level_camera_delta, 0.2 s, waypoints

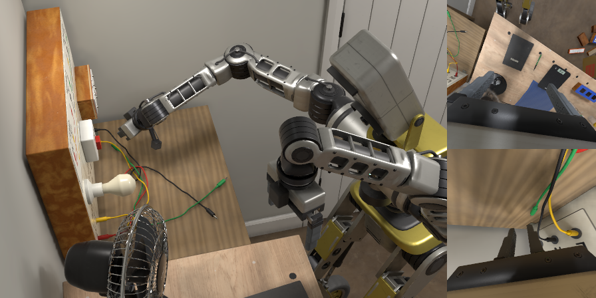R -336 1303 1358, -55 73 40, -59 0 -81, 24. L 106 895 686, 0 100 0, 50 0 -87, 110. Base. Camera 1367, -2 72 70, 100 2 0

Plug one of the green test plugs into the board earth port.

R494509502 B500500500
